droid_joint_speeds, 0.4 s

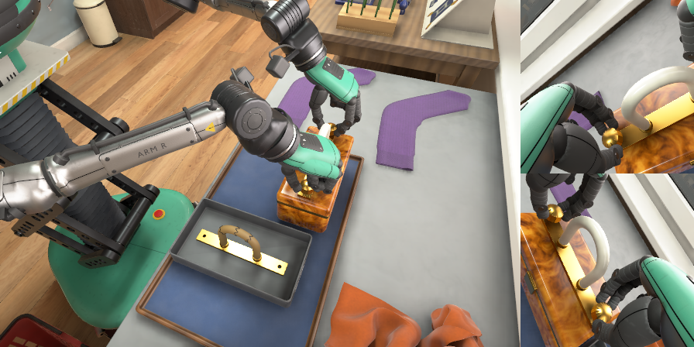R joints 74 21 -74 71 55 -54 21, 636 -15 848, 0 0 -100, 87 50 0, 17, tips 15 30 124, 24 62 125, 6 62 125, -10 40 61, -21 40 55. L joints 58 26 -50 78 31 -69 36, 652 139 848, 0 1 -100, -100 5 0, 18, tips 16 -30 124, 23 -63 125, 6 -64 125, -10 -40 63, -21 -40 57. Torso joints 245. Camera 662 -340 1270, -20 60 -78, 96 29 -3

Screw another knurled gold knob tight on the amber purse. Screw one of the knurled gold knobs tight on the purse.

[0.03, -0.46, -0.08, -0.20, -0.90, -1.04, 2.12, 0.98, 0.002, 0.016, -0.007, -0.002, -0.007, -0.003, 0.000, -0.007, -0.001, 0.000, 0.002, -0.008, -0.001, -0.001, -0.007, 0.21, -0.04, 0.08, -0.66, 1.48, 0.14, -2.55, 0.98, 0.000, -0.025, -0.007, -0.001, 0.014, -0.006, -0.002, 0.011, -0.004, 0.000, 0.000, -0.011, 0.001, 0.000, -0.007, 0.000]
